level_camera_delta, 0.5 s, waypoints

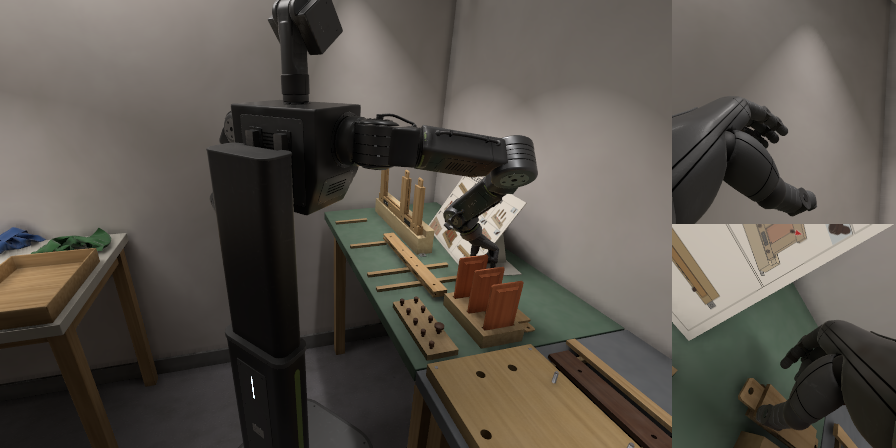R 461 561 957, 0 95 -32, 99 6 16, 29, tips 13 11 105, 13 67 105, 5 37 62, -8 34 56, -18 33 50. L -6 225 1359, 80 12 59, 36 69 -62, 62, tips 13 -2 104, 18 -77 105, 3 -77 106, -11 -78 102, -23 -78 91. Base. Camera 640, 0 39 92, 100 0 0

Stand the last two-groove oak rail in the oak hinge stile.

R509564478498491493500t500500500i500500500m500500500r500501500l501499500 L500500500t500500500i500499500m500500500r500500500l500499500 B500500500
